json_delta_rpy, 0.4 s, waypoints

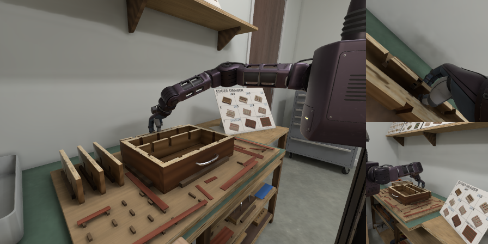R 659 -54 81, 0 0 -100, 94 -35 0, 25, tips 12 21 105, 20 58 105, 5 58 105, -8 34 55, -18 33 50. Base. Camera 225 543 322, 43 -87 -25, -90 -44 0

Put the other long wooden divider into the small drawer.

{"arm": {"rotation": {"roll": 0.2, "pitch": -0.2, "yaw": 0.2}, "grip": 0.00, "thumb": {"thumb_x": 0.1, "thumb_y": 11.2, "thumb_z": 0.1}, "index": {"index_x": 0.0, "index_y": -10.0, "index_z": 0.1}, "middle": {"middle_x": 0.0, "middle_y": -9.0, "middle_z": 0.1}, "ring": {"ring_x": -0.1, "ring_y": -0.2, "ring_z": 0.1}, "little": {"little_x": 0.2, "little_y": 0.0, "little_z": 0.0}}, "base": {"forward": -0.1, "left": -0.2, "turn_left": 0.0}}
